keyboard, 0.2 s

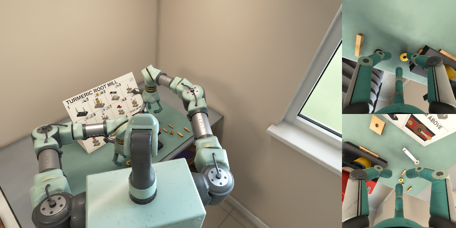R -59 823 932, 0 100 0, 69 0 72, 34, tips 0 -25 133, 21 12 133, -22 13 133. L -165 922 674, 0 100 0, -20 0 98, 40, tips 0 28 147, 24 -14 147, -24 -14 146. Base. Camera 986, 4 67 75, 100 -6 0

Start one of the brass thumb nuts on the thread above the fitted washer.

L> d1 f2 w1
